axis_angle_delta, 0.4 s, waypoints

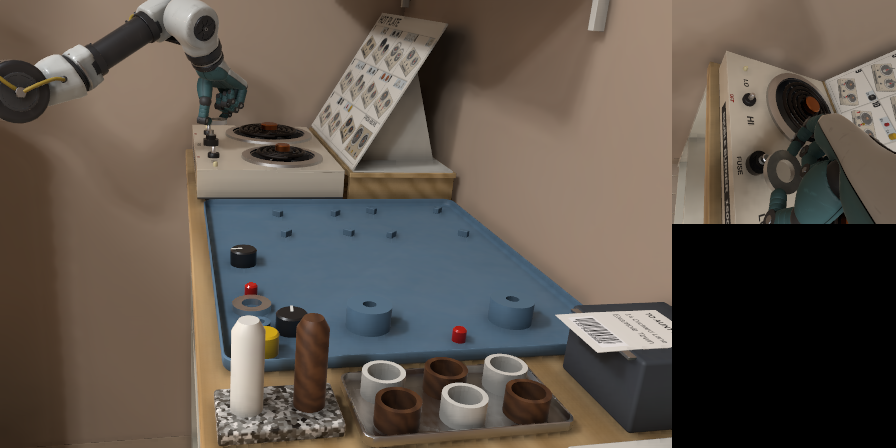R 603 -243 106, -1 0 -100, 91 41 0, 24, tips 16 20 107, 17 73 107, 6 45 62, -10 42 56, -22 41 51. Base. Camera -161 -1368 369, 67 68 -32, 73 -69 6

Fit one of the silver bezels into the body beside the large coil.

position: 4.6 8.3 0.1; rotation: 0.02 -0.18 -0.98 0.4; gripper: 0.9; thumb: 0.1 0.6 -0.1; index: 0.1 -0.5 -0.1; middle: 0.0 0.0 0.0; ring: 0.0 0.0 0.0; little: 0.1 -0.1 0.1
base: 0.0 -0.1 0.0
